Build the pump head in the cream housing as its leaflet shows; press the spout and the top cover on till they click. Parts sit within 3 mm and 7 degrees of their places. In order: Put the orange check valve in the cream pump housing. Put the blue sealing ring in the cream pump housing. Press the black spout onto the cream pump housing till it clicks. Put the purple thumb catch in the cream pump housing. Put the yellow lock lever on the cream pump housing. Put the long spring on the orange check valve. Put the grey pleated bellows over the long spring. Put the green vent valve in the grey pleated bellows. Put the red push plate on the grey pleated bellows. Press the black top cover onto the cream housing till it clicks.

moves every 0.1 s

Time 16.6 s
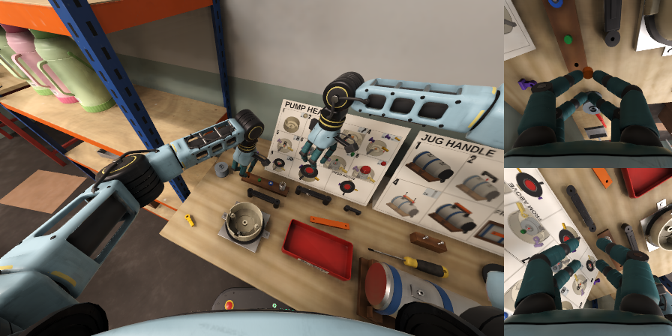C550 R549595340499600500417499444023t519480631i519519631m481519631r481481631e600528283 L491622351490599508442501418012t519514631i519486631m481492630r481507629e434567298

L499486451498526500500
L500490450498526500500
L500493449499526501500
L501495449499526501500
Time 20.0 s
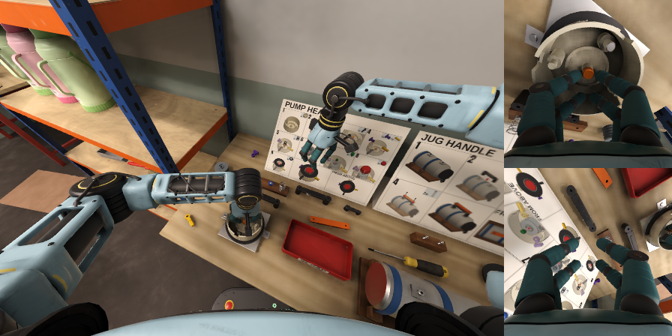C550 R549595340500600500417500444023t519480631i519519631m481519631r481481631e600528284 L492633310493599511401494491019t519518631i519483631m481489630r481511629e420575293

Lm500495501r500506501
Lm500495501
Lr500504501
hold
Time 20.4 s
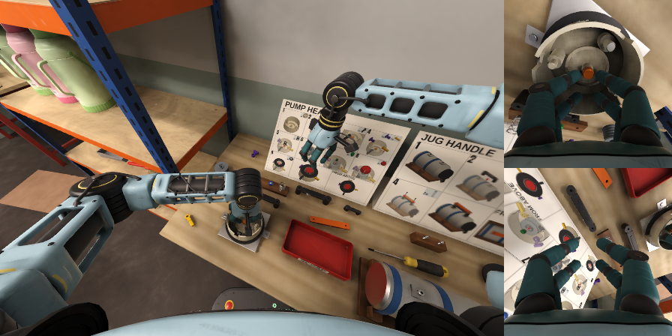C550 R549595340500600500417500444023t519480631i519519631m481519631r481481631e600528284 L492633310493599511401494491019t519518631i519483631m481484631r481517631e420575293

hold
R492505500502493502500 L499484499
R485512501505486504500 L499467500m500499500
R479517501507481505500 L498449500500502500500
R477520501507479506500 L494441501499505499500t500506500i500494500m500493500r500507500
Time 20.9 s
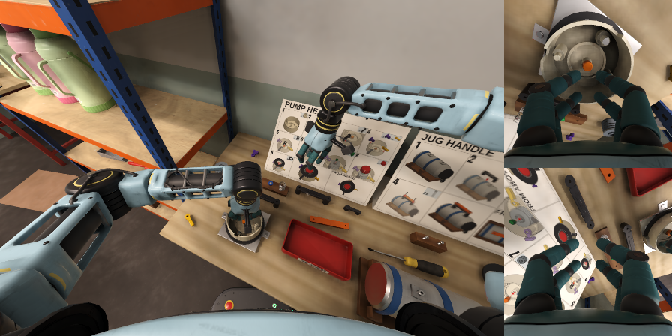C550 R545598341497600503424499435023t519480631i519519631m481519631r481481631e600530284 L492625310493599512401494491019t519518631i519483631m481483631r481517631e420572294

R476520501507478507500 L479446505498508499500i500493500
R476520502507478508500 L462457509498510499500i500494500
R476520502507478508500 L446474512497512499500
R475520502506478509500 L437487513497512499500t500501500e444483475
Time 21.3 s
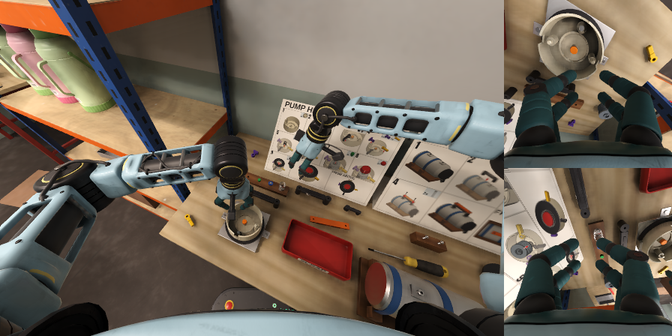C550 R538605342488599508441499419023t519480631i519519631m481519631r481481631e599534286 L483610312496599510400496501031t519524631i519476631m481477631r481524631e411565293

R476520502506477509500 L432496511497512500500
R476520502505478509500 L430500509497512500500
R477520502505478509500 L430502506498512500500
R477520502504478510500 L430503503498512500500
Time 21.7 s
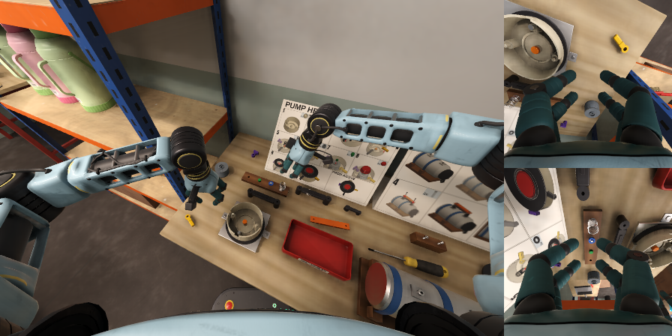C550 R530611343476597509462500407023t519480631i519519631m481519631r481481631e598539287 L462610316498600508401497514032t519524631i519476631m481476631r481524631e393561282

R477520503503478510500 L430503499498512500500
R477521503503478510500 L430502496497512500500
R477521503502478510500 L431502493497512500500
R478521503502478510500 L431502490497512500500
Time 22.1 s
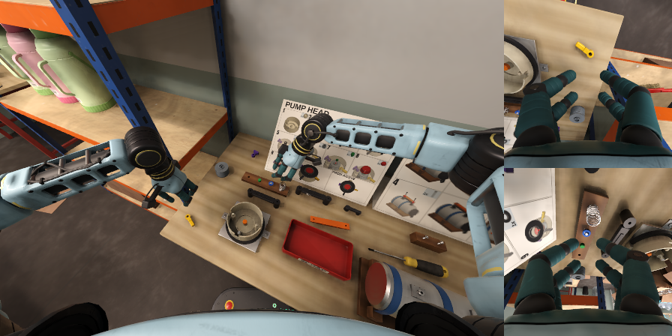C550 R523618344465593505486499401023t519480631i519519631m481519631r481481631e596545290 L440611316500600505404498528032t519524631i519476631m481476631r481524631e380557266

R478520503501479510500 L432502487497512501500
R479519503501482509500 L432502484497512501500
R484514502501488507500 L434502481497511501500
R491508501501493504500 L436502479498511500500
